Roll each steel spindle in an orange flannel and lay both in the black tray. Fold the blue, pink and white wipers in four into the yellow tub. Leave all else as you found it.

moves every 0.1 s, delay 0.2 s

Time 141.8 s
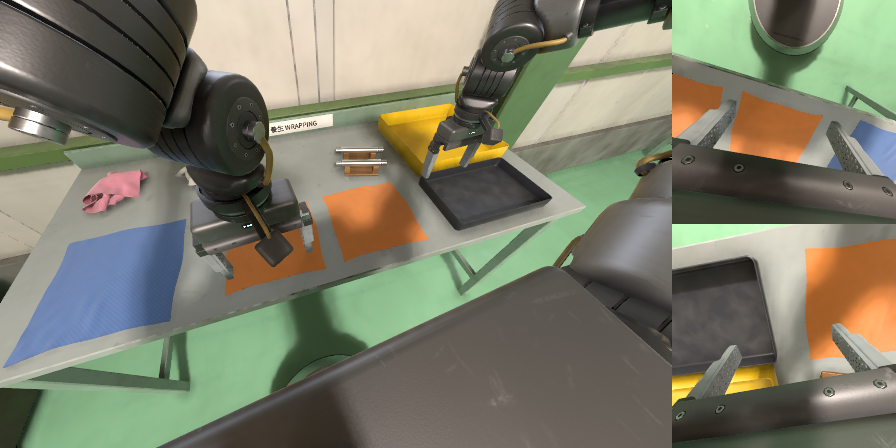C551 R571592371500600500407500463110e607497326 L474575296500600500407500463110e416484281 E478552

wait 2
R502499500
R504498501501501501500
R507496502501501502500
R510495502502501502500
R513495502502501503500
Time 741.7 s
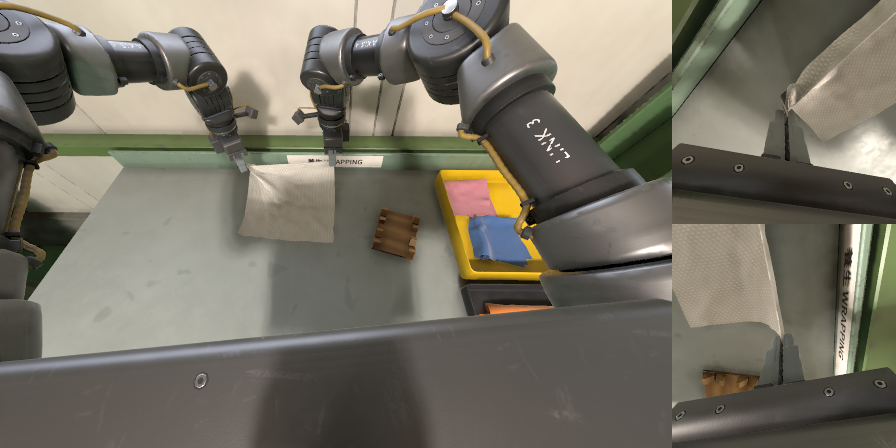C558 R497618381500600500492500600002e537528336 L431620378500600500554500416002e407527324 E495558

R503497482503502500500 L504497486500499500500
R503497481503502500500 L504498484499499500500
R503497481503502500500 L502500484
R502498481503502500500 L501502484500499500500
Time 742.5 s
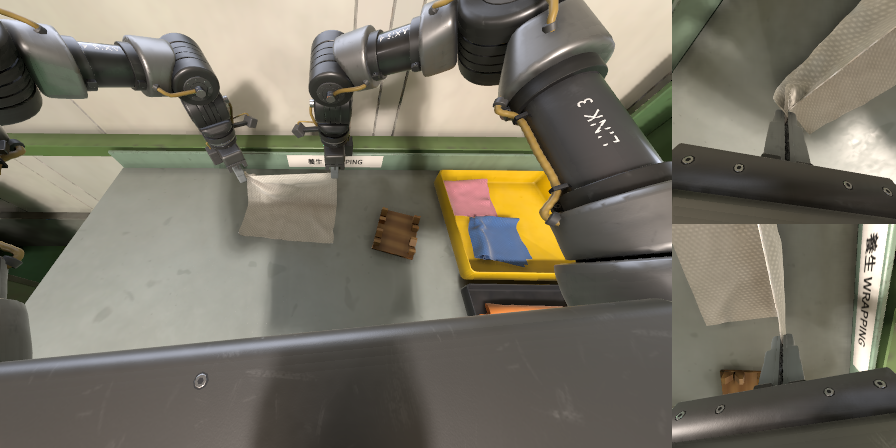C558 R499617367501600508497492600002e549522337 L432619367500600500556500417002e400525321 E495558

R499504482506503499500 L499506485500499500500
R498505482506503500500 L498507486
R499506482506502500500 L499508486499499500500
R500508483506502500500 L499508486
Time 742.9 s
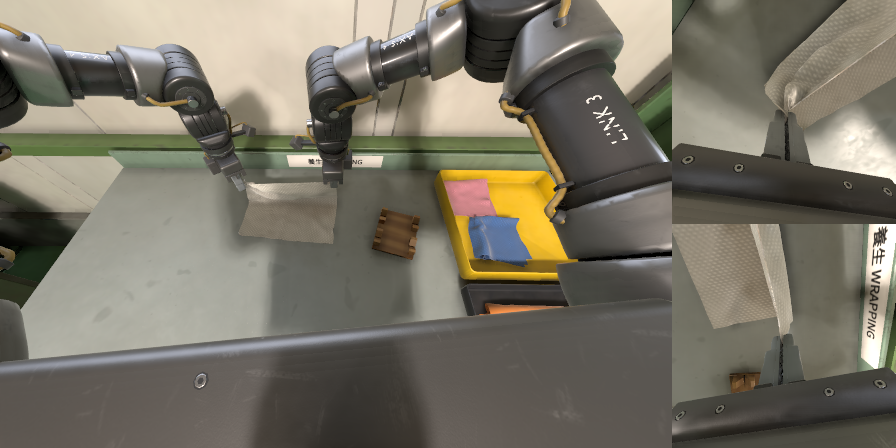C558 R499618360502599517501483599002e550521337 L432622360500600500557500418002e395526319 E495558

R499509484506502500500 L499508487500499500500
R499509484505501499500 L499509488
R498510484506501499500 L498510488500499500500
R499511485506501500500 L498510488
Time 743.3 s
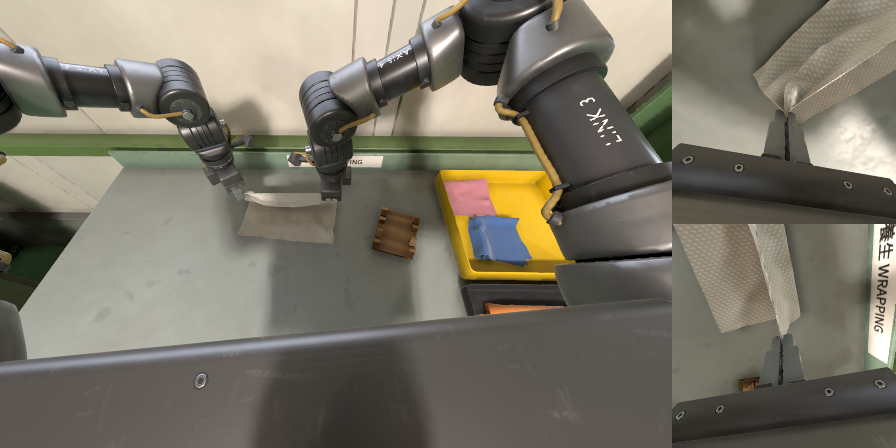C558 R498621353502597525504475597002e549522337 L431625355500600500558500419002e392528318 E495558

R499511486506501500500 L499511489500499500500
R500512487505501499500 L500511489500499500500
R499513487505500499500 L499512490
R499514487505500500500 L498512491500499500500
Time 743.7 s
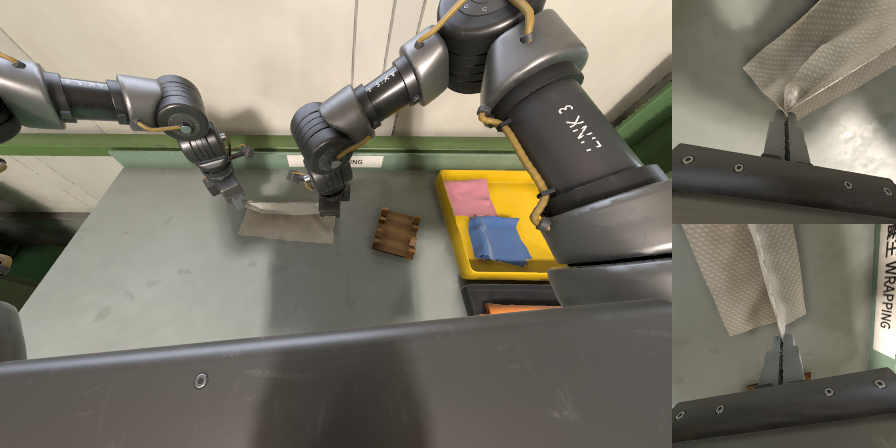C558 R498626347503594533505467594002e544524336 L431630350500600500559500419002e389530317 E495558

R499515488505500500500 L499513491
R500515489505500499500 L500513491500499500500
R500515490505500499500 L499513492500499500500
R500514491505500499500 L499512493
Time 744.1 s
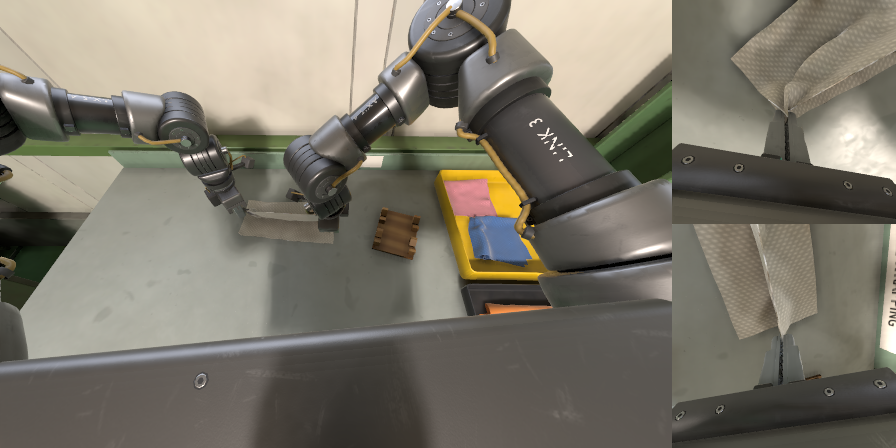C558 R497632342503592539505461592002e537529336 L431635346500600500560500420002e387534317 E495558

R499514492504500500500 L499511494
R500511494503500500500 L499509496500499500500
R500508496502500500500 L500506497
L500503498
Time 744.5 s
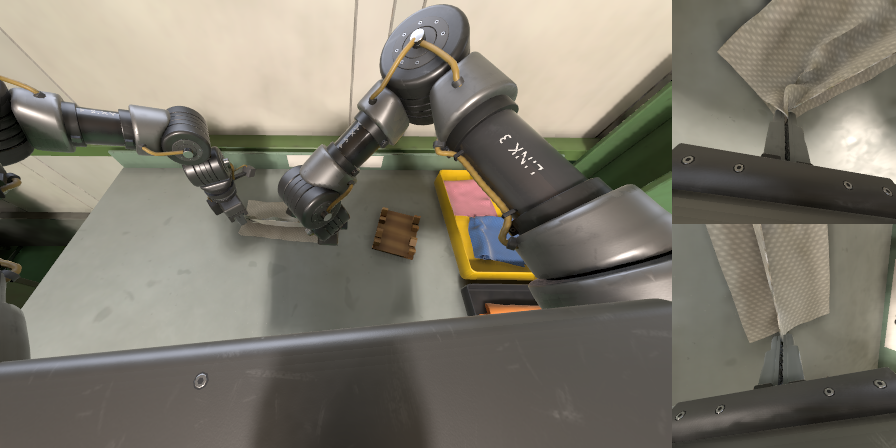C558 R497638338504589545504455589002e530534334 L430640344500600500561500421002e386537317 E495558

hold
hold
hold
R501495502 L501494507
R501491503 L502489514
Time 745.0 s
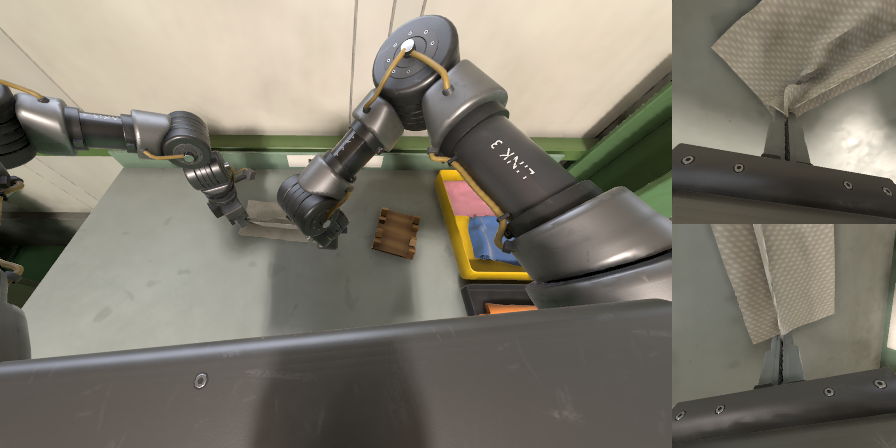C558 R497639338504589546504454589002e528536334 L430641343500600500561500421002e386539317 E495558

R501488504501500499500e500487498 L503487518e511488505
R501488504e499487498 L504488517e511488504
R500488505 L503487517e510491504
R500488505 L503487517
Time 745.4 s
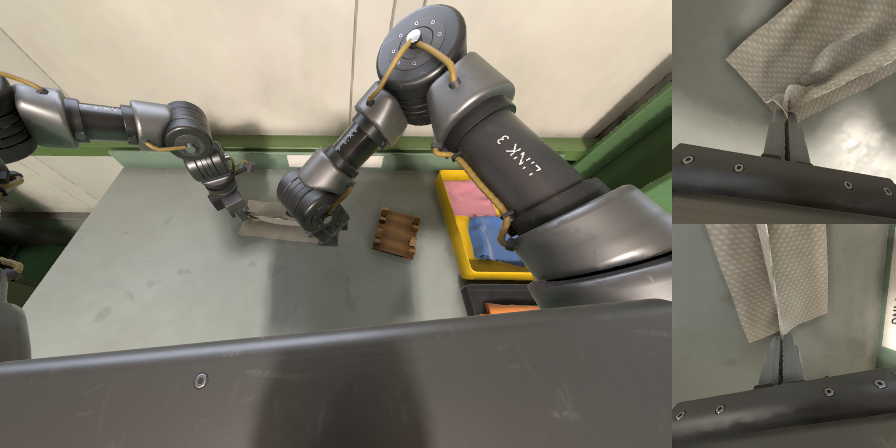C558 R497636339504588547504453588002e528533333 L431638347500600500561499421002e388536318 E495558

R501488508 L502487518501501501500
R501488511 L502488518
R501487513 L502488518
R501487512 L501488517
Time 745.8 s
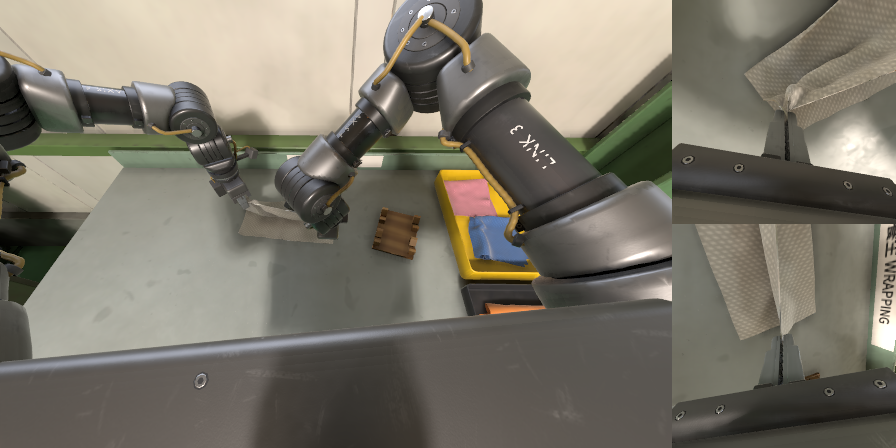C558 R497631341505588547504453588002e530529333 L432633355500600500561500421002e393533319 E495558

R501486512 L501488517
R502487512 L501489518
R502490513 L501492517
R502494511 L501497513
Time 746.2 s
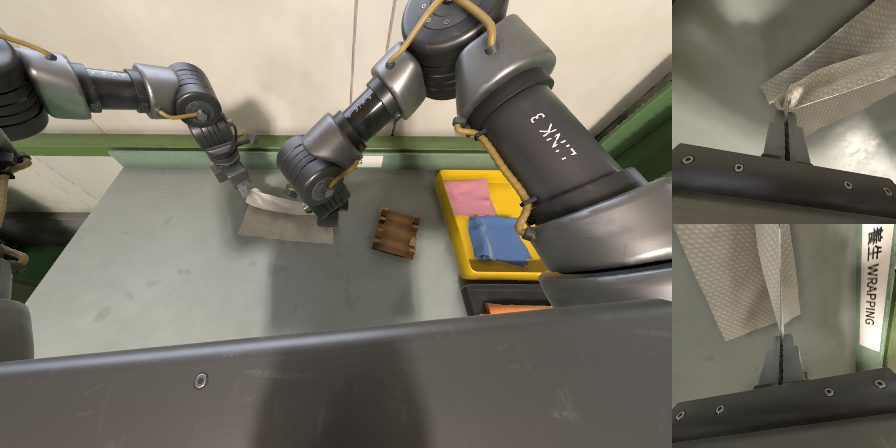C558 R497626346504588547504453588002e534524334 L433628362500600500560500420002e397530321 E495558

R501499503 L500502502
R500504494 L498505491
R499506488 L497506485
R499506488 L498506484
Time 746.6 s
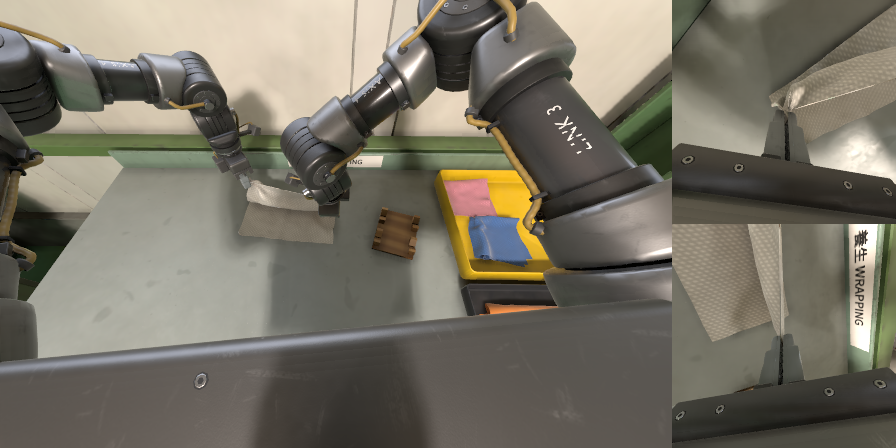C558 R498623350504588547504453588002e537523334 L433626367499600500560500420002e400530322 E495558

R499508490 L499507486
R500510490 L499508488
R500511490 L499509489
R500511490 L499509489
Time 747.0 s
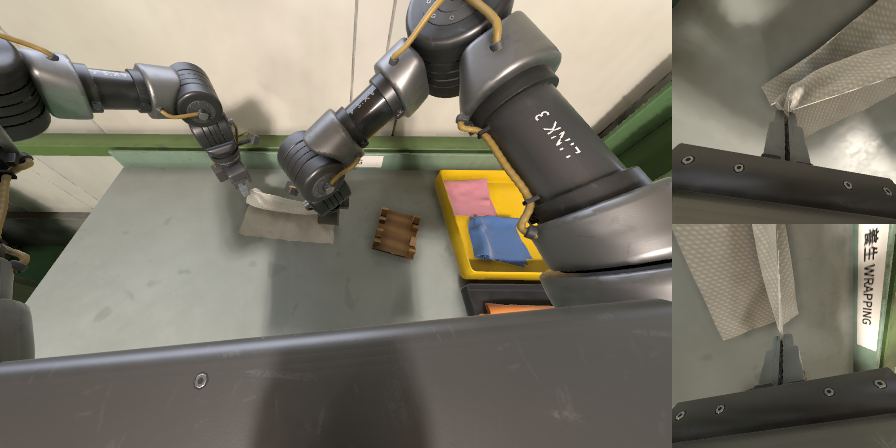C558 R497626346505588547504453588002e534525334 L433629361499600501560501420002e396531321 E495558

R499511490 L499509489
R499511490 L499508490
R500511492 L499509491
R500511494 L499510493
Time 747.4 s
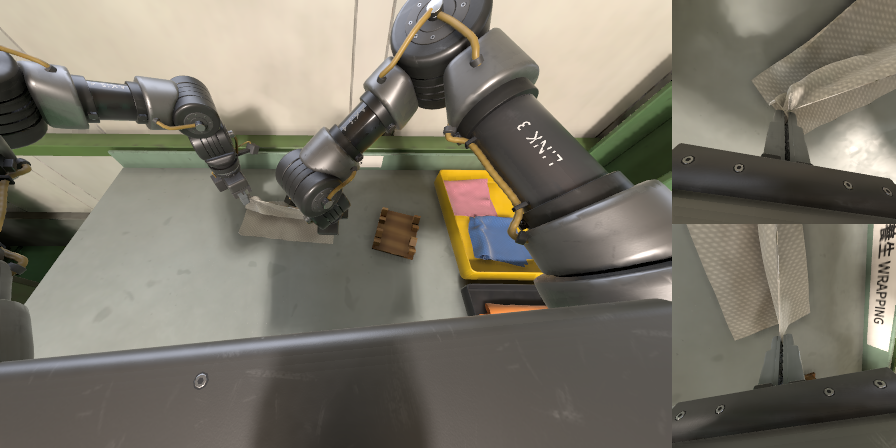C558 R497631342505588547504453588002e531529334 L432632356499600500560501420002e393533320 E495558

R500511494 L500511493
R500511494 L500510492
R500511494 L499510492
R500510494 L499509493
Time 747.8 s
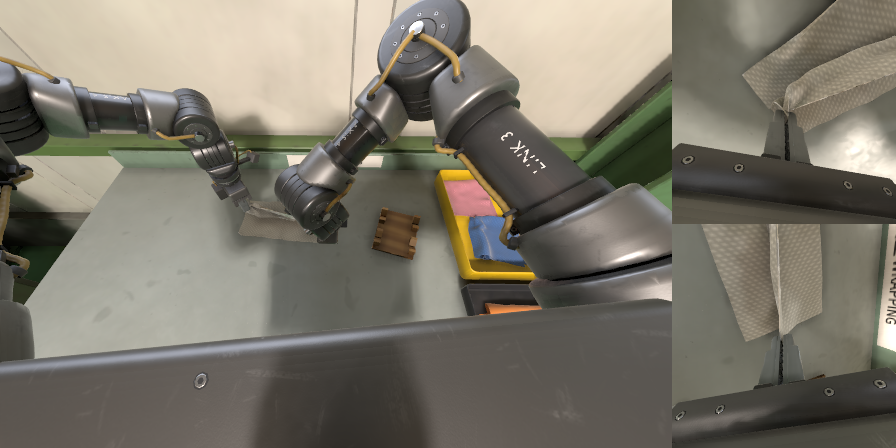C558 R497635339505588547504453588002e528533333 L432637353500600500560501420002e392536319 E495558

R500506496 L499506496
R500502499
hold
hold
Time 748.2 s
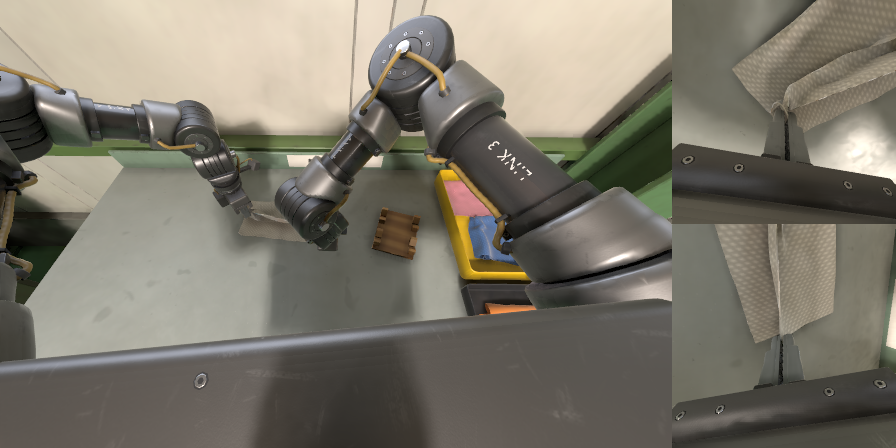C558 R497639337505588547504453588002e526536333 L432640350499600500561501420002e391538319 E495558

R501492504 L500490501500499500500
R501484507e507483501 L500480502
R501480509500500501500e508479500 L501475503
R501480509e511481501 L501476504499500499500
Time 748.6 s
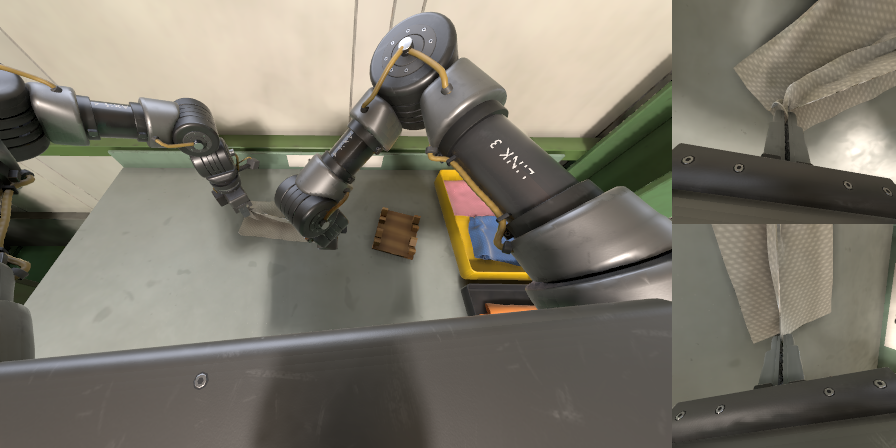C558 R497637338505588547504453588002e527536333 L432638351500600500561501421002e390537319 E495558

R502480514498501501500 L502480509
R502480520496500500500 L501484516500500500500
R502481523495500500500 L502487520
R503480523495500501500 L502487521
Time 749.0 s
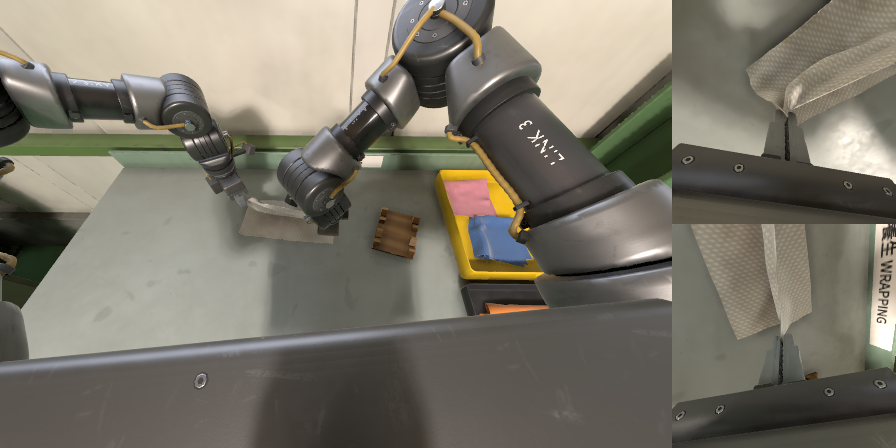C558 R497629343504589545505455589002e532528334 L432629354501600500561499421002e390531318 E495558

R502480522494500501500 L502486520
R502480522494500501500 L501487520
R502485524495500501500 L501492522
R503491527495500500500 L502497524
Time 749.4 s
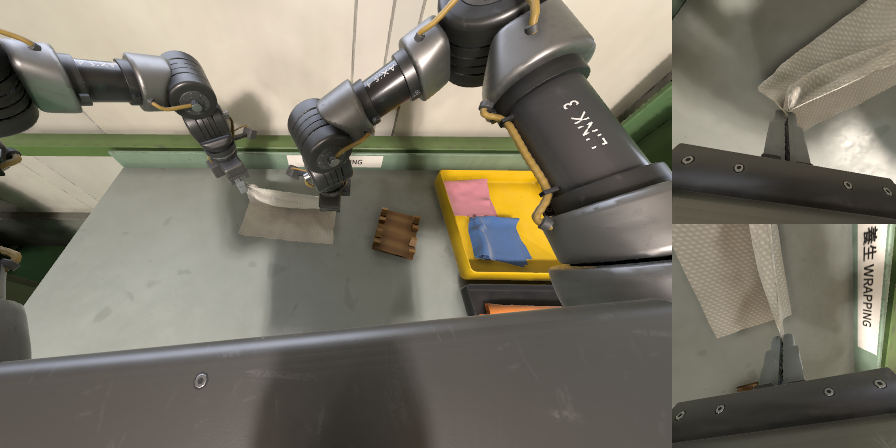C558 R498621352503593538505462593002e543522336 L433623362500600500561500421002e395528320 E495558

R503495529495500500500 L503499525
R503495529495500501500 L502498526
R503494528495500501500 L502498526
R502495526495500501500 L502499524
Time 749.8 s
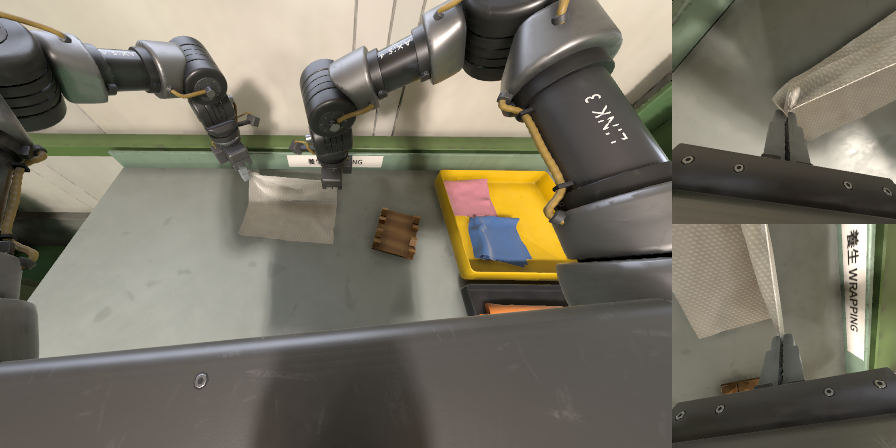C558 R499617363503595530505470595002e549520336 L434622372500600500561499421002e403528323 E495558

R502500518 L502505518
R501506507499500500500 L500510509
R499505492501500499500 L499508495
R498501480503500499500 L498502484
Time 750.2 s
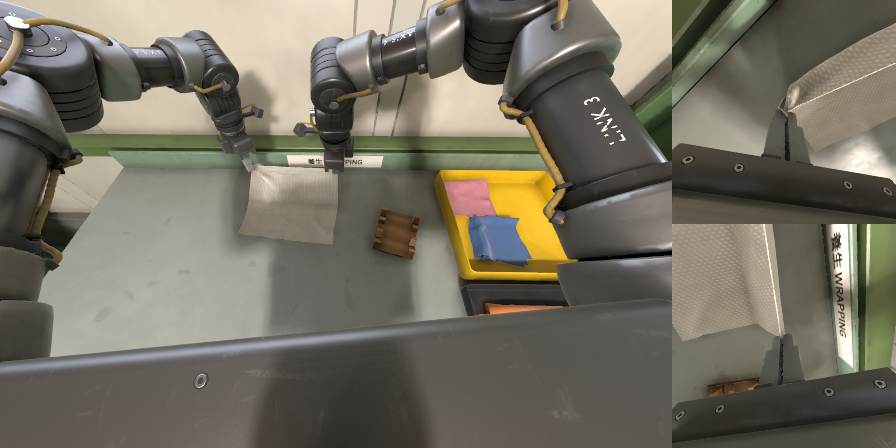C558 R500616373501597525505475597002e551522337 L434623381500600500561500421002e412531326 E495558

R498498474504500500500 L498498478e480492493
R498499473503500500500e497493497 L498498477e481491493
R498504474504501499500 L498502478
R498510473505501499500 L498506478
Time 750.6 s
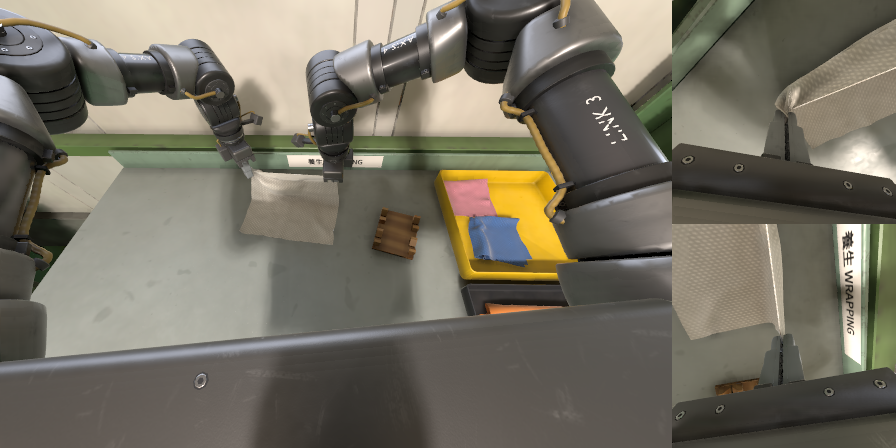C558 R499617365502596529505471596002e551521337 L434624375500600500561500421002e407531325 E495558

R497512472506500499500 L498507478
R497511473507500499500 L498506478
R498512478506500500500 L498507481
R499513483505500500500 L499508484
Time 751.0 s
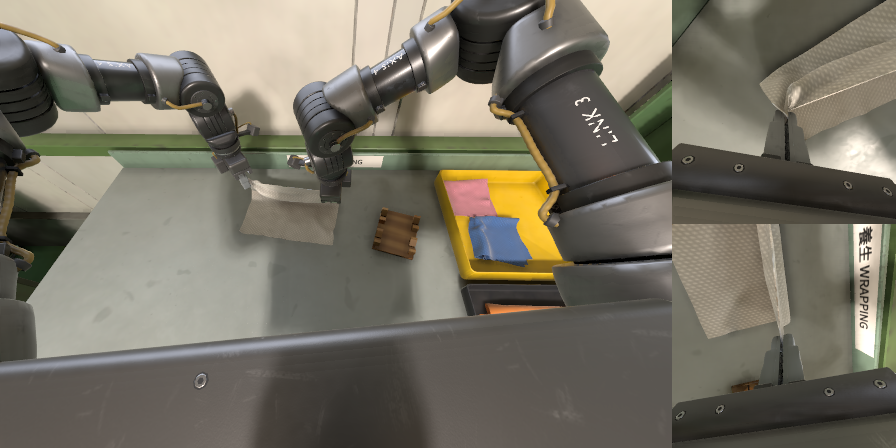C558 R498621353503593536505464593002e546521336 L433626365500600500561500421002e399530322 E495558

R500514486504500500500 L499510487
R499514486504500499500 L499510488
R499513486505500499500 L499510487
R498513486505500499500 L499509487
